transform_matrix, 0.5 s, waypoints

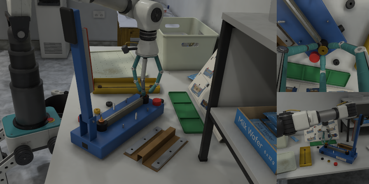R 333 -631 799, 0 0 -100, 67 75 0, 30, tips 0 -21 199, 19 11 200, -19 11 200. Base. Camera -184 -1440 1282, 46 76 -45, 87 -50 4
matrix: -0.745 0.667 0.003 0.333 0.667 0.745 0.001 -0.631 -0.002 0.003 -1.000 0.799; gripper: 0.030; thumb: 0.000 -0.021 0.199; index: 0.019 0.011 0.200; middle: -0.019 0.011 0.200
base: 0.000 0.000 0.000

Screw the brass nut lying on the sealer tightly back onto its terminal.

matrix: -0.862 -0.507 -0.002 0.333 -0.507 0.862 0.004 -0.631 0.000 0.004 -1.000 0.799; middle: -0.018 0.011 0.200
